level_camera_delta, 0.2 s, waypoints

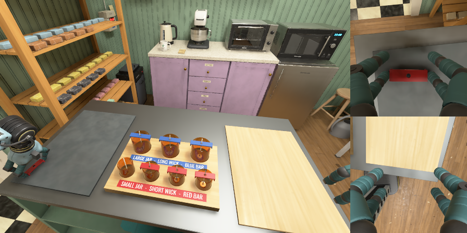R 371 314 161, 0 98 21, 100 0 0, 76, tips 19 -46 131, 19 46 131, -19 46 131, -19 -47 131. L -547 515 363, -42 90 12, 27 0 96, 57, tips 19 37 131, 19 -37 131, -19 -39 131, -19 39 131. Base. Camera 547, 0 62 78, 100 0 0

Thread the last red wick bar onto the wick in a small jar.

R500500500500500500501t500500500i500502500m500502500 L509496500501499500499t500500500i500500500m500503500r500497500 B500500500
